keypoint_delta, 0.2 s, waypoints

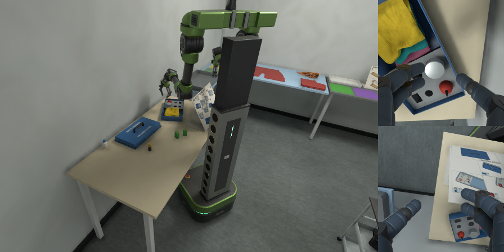R 278 674 1872, 0 100 0, -19 0 -98, 57, tips 0 -37 145, 12 36 146, -12 36 147. L -173 856 1765, 0 100 1, -84 -1 55, 44, tips 0 31 145, 12 -31 147, -12 -30 146. Base. Camera 1014, 3 56 83, 100 -6 0

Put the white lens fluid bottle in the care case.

R500500501501501504499501495t500500500i500500500m500500500 L477495447491499493506499501t500499500i500500500m500500500 B500500500
